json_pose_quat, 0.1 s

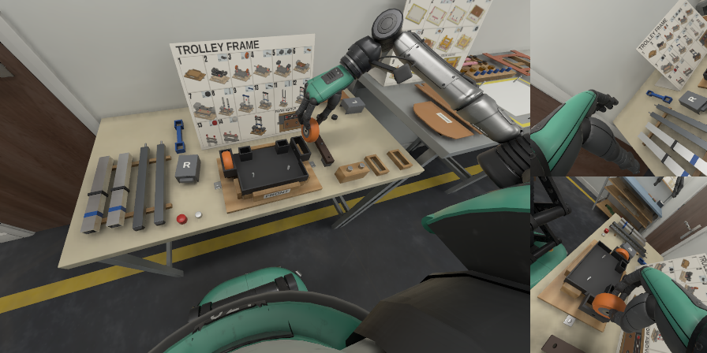R 477 -280 925, 3 1 -100, 1 100 1, 18, tips 14 31 124, 23 64 125, 6 64 125, -10 43 56, -22 42 51. L 467 330 1062, 23 -11 -97, -88 41 -25, 96, tips 15 12 123, 21 -106 124, 4 -106 125, -13 -107 122, -28 -104 102. Base. Head -17 47. Camera 146 -23 1243, 51 -20 -83, -29 -95 5
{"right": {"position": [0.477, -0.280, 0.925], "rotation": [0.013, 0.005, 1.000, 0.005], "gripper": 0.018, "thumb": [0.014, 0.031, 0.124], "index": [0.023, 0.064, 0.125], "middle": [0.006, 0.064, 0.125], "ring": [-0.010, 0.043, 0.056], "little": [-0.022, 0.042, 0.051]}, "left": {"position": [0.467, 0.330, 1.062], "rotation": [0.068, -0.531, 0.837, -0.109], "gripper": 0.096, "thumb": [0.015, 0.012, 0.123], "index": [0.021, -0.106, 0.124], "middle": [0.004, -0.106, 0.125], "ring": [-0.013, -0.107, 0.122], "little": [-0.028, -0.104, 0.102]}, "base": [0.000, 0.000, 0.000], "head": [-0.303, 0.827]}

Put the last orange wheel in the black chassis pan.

{"right": {"position": [0.480, -0.269, 0.912], "rotation": [0.006, 0.005, 1.000, 0.008], "gripper": 0.003, "thumb": [0.017, 0.056, 0.114], "index": [0.022, 0.051, 0.121], "middle": [0.005, 0.052, 0.120], "little": [-0.021, 0.042, 0.051]}, "left": {"position": [0.467, 0.329, 1.062]}}
